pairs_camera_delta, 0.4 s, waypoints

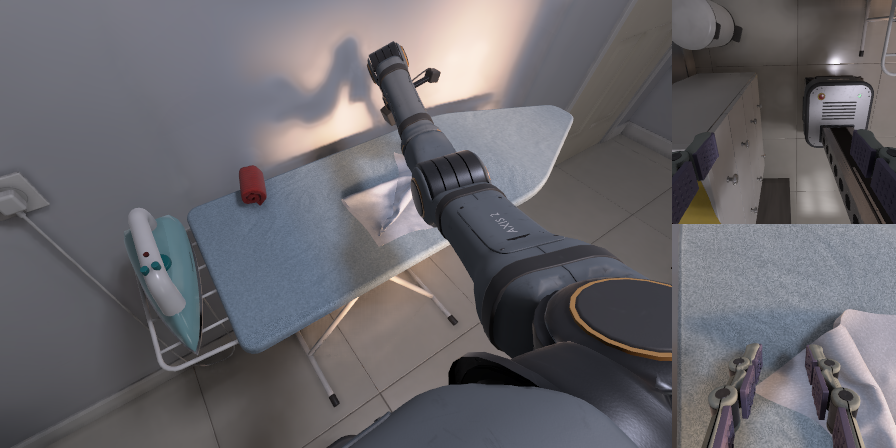R 198 -216 825, 43 41 81, 46 67 -58, 38. L -469 159 262, 0 64 77, 85 -40 33, 106. Camera 1436, 0 -64 -77

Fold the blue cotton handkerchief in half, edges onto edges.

R: position x=-35 y=+4 z=+17 rotation rx=+4.3 ry=+4.9 rz=-6.7 grip=-3 | L: position x=+0 y=+0 z=+0
